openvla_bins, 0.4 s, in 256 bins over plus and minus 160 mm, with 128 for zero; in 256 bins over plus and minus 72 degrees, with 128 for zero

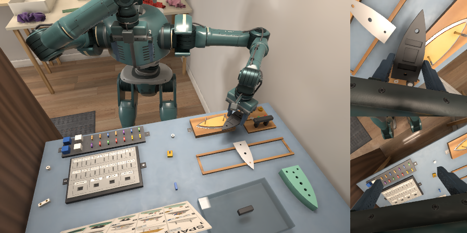R -145 -213 735, 0 67 74, 100 2 -2, 110. L 255 6 855, 0 67 74, -65 -56 51, 56. Base. Camera 743, 0 -67 -74

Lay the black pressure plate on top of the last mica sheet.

128 128 128 128 128 128 255 98 112 143 128 148 150 106 128 128 128
